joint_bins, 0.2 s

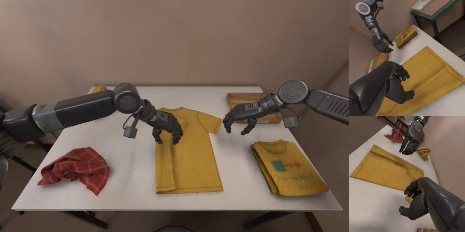R joints 93 63 -97 99 115 -54 -48, 468 -240 891, 0 1 -100, 29 96 1, 35, tips 15 21 124, 21 72 125, 4 72 125, -12 72 122, -28 74 109. L joints 83 37 -84 106 94 -57 -22, 422 25 891, 0 0 -100, -5 100 0, 35, tips 15 -22 125, 21 -72 125, 4 -72 125, -12 -72 122, -28 -74 109. Torso joints 256. Base. Head 0 42. Camera 112 -1 1346, 69 0 -72, 0 -100 0

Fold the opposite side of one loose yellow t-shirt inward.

126 115 128 109 128 130 129 94 128 128 128 128 128 128 128 128 128 128 128 128 128 128 128 127 122 123 144 110 133 154 94 128 128 128 128 128 128 128 128 128 128 128 128 128 128 128 128 128 128 128 128 128
